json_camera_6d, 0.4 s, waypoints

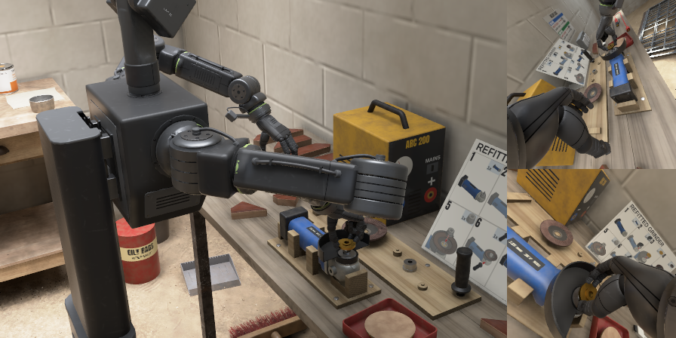R 203 158 1426, 8 92 38, 89 -24 38, 30, tips 13 18 105, 20 58 105, 5 62 106, -8 36 47, -18 35 43. L 60 -24 1690, 5 91 41, -84 -18 52, 62, tips 13 -2 104, 17 -76 105, 3 -77 105, -10 -77 102, -23 -76 91. Base. Camera 856, -5 -91 -41
{"right": {"position": [0.203, 0.158, 1.426], "rotation": [-0.445, -0.308, 0.841, 0.892, -0.238, 0.385], "gripper": 0.030, "thumb": [0.013, 0.018, 0.105], "index": [0.020, 0.058, 0.105], "middle": [0.005, 0.062, 0.106], "ring": [-0.008, 0.036, 0.047], "little": [-0.018, 0.035, 0.043]}, "left": {"position": [0.060, -0.024, 1.690], "rotation": [-0.547, 0.369, -0.751, -0.835, -0.185, 0.518], "gripper": 0.062, "thumb": [0.013, -0.002, 0.104], "index": [0.017, -0.076, 0.105], "middle": [0.003, -0.077, 0.105], "ring": [-0.010, -0.077, 0.102], "little": [-0.023, -0.076, 0.091]}, "base": [0.000, 0.000, 0.000]}

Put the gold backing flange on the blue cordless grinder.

{"right": {"position": [0.203, 0.167, 1.431], "rotation": [-0.445, -0.308, 0.841, 0.892, -0.238, 0.385], "gripper": 0.015, "thumb": [0.012, 0.031, 0.102], "index": [0.019, 0.054, 0.104], "middle": [0.005, 0.053, 0.103], "ring": [-0.009, 0.036, 0.047], "little": [-0.018, 0.035, 0.043]}, "left": {"position": [0.059, -0.024, 1.690], "rotation": [-0.547, 0.369, -0.751, -0.835, -0.184, 0.518], "gripper": 0.062, "thumb": [0.013, -0.002, 0.104], "index": [0.017, -0.076, 0.105], "middle": [0.003, -0.077, 0.105], "ring": [-0.010, -0.077, 0.102], "little": [-0.023, -0.078, 0.090]}, "base": [0.000, 0.000, 0.000]}
